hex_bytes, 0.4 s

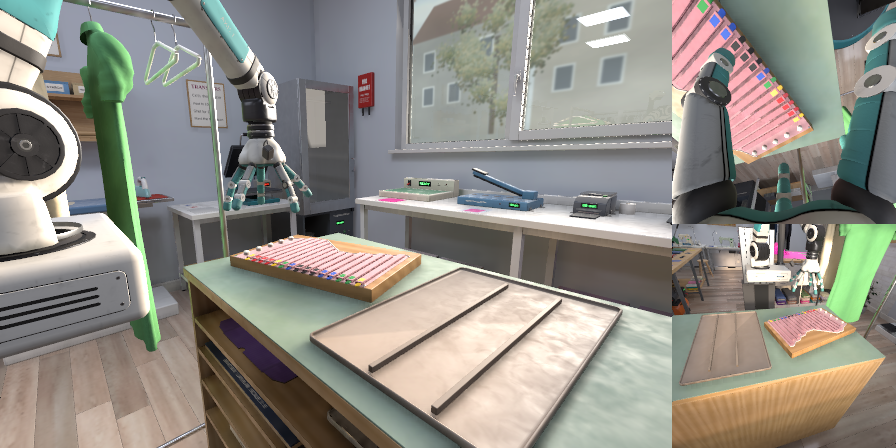R -168 112 771, 0 100 0, -82 0 57, 158, tips 0 -91 147, 113 -37 129, 53 73 147, -53 73 147, -113 -36 129. Base. Camera 299, 0 21 98, 100 2 0

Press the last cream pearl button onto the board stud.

done
